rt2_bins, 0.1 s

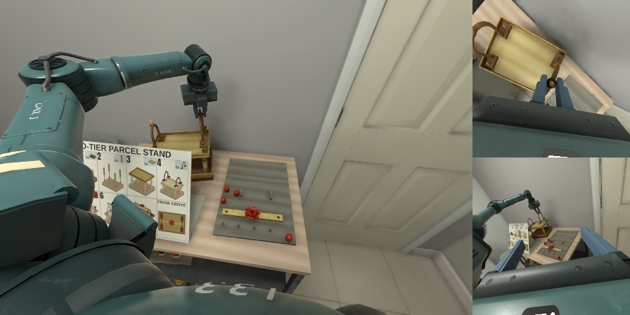R 343 -234 1201, 45 89 -7, 88 -45 -12, 110. L 534 505 1102, 20 30 -93, 83 -56 -1, 18. Base. Head 34 40. Camera 100 48 1411, 63 43 -65, 56 -83 0

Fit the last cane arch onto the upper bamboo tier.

0 128 128 128 128 128 128 0 128 128 128 128 128 128 255 128 128 128 128 128
